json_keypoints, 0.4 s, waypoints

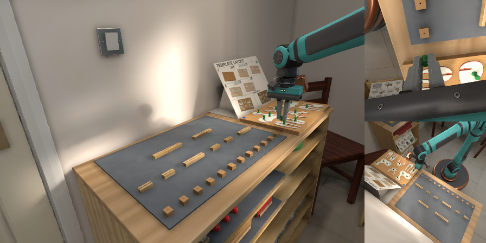R 552 -122 81, 0 1 -100, 94 35 0, 11. Base. Camera 47 573 377, 83 -43 -35, -48 -88 -6
{"arm": {"points": [551.9, -122.8, 200.6, 537.4, -127.1, 80.5, 566.3, -116.4, 80.6]}, "base": [0.0, 0.0, 0.000]}

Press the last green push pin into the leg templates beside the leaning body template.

{"arm": {"points": [595.3, -291.8, 197.9, 586.0, -295.6, 77.9, 604.7, -288.7, 77.9]}, "base": [0.2, -0.1, 0.000]}
